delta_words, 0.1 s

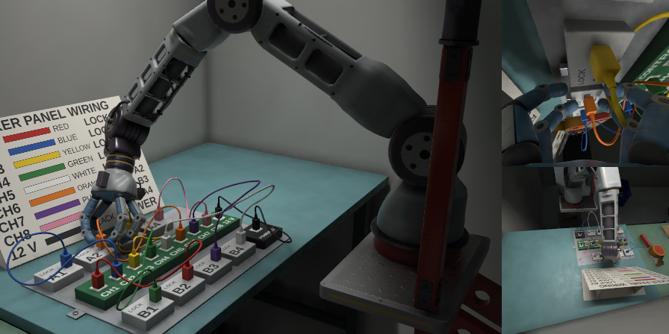R -292 509 1054, -11 81 -57, 89 -17 -42, 45, tips 18 -30 130, 18 31 129, -18 28 147, -18 -19 143. Base. Camera 533, 0 31 95, 100 -1 0

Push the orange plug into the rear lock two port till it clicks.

R right 0 close 1t500500500i500500500m500498500r500495503 B500500500
